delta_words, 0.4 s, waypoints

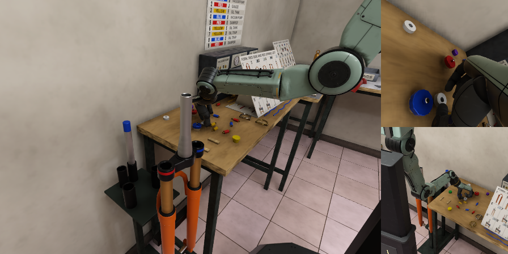R 78 410 800, 25 97 8, -24 -2 97, 17, tips 23 31 128, 23 82 131, 8 53 89, -13 49 80. Base. Camera 622, 2 48 88, 100 -3 0

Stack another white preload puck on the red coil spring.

R down 6 tipaway 0 close 1t500499500i500500500m500500500r500500500
